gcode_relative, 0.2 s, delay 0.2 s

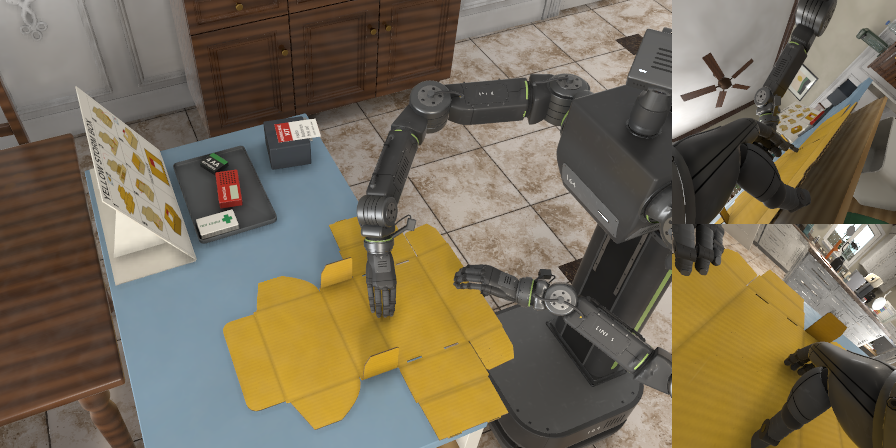R 581 -45 835, 0 -4 -100, 27 96 -4, 81, tips 13 -11 103, 18 89 104, 4 90 104, -10 90 102, -24 88 86. L 407 14 856, 52 -48 -71, -52 47 -71, 53, tips 15 -4 104, 18 -70 106, 3 -70 105, -10 -70 102, -23 -72 92. Base. Camera 1000 731 2046, -24 -62 -74, -93 37 -1

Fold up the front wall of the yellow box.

T2 G91 G1 X26.7 Y-0.2 Z14.7 A-1.3 B-0.9 C0.2 S38.4
T2 M100 (thumb) -1.3 -3.4 0.6
